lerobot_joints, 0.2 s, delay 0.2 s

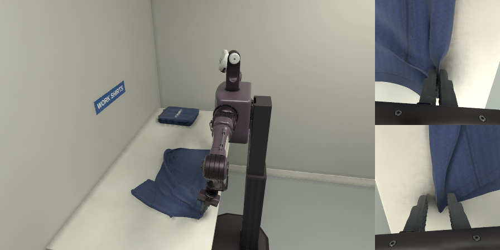R joints 33 92 -118 130 10 -37 -7, 160 -323 825, 23 0 -97, 97 0 23, 28. L joints 5 87 -96 131 25 -41 -17, 164 295 828, 31 0 -95, -95 1 -31, 4. Torso joints 831. Base. Camera -23 1327 1909, 21 -86 -47, -97 -22 -4
{"right_j1.pos": 33.1, "right_j2.pos": 92.2, "right_j3.pos": -117.8, "right_j4.pos": 129.7, "right_j5.pos": 10.3, "right_j6.pos": -37.4, "right_j7.pos": -7.2, "right_grip.pos": 26, "left_j1.pos": 5.3, "left_j2.pos": 87.0, "left_j3.pos": -95.9, "left_j4.pos": 130.6, "left_j5.pos": 25.0, "left_j6.pos": -41.1, "left_j7.pos": -17.1, "left_grip.pos": 3, "t1.pos": 831.2, "forward.pos": 0.0, "left.pos": 0.0, "turn_left.pos": 0.0}

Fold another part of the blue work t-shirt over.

{"right_j1.pos": 36.2, "right_j2.pos": 95.5, "right_j3.pos": -113.7, "right_j4.pos": 132.4, "right_j5.pos": -4.4, "right_j6.pos": -37.5, "right_j7.pos": -1.9, "right_grip.pos": 26, "left_j1.pos": 5.3, "left_j2.pos": 87.0, "left_j3.pos": -95.9, "left_j4.pos": 130.6, "left_j5.pos": 24.9, "left_j6.pos": -41.1, "left_j7.pos": -16.9, "left_grip.pos": 0, "t1.pos": 831.2, "forward.pos": 0.0, "left.pos": 0.0, "turn_left.pos": 0.0}
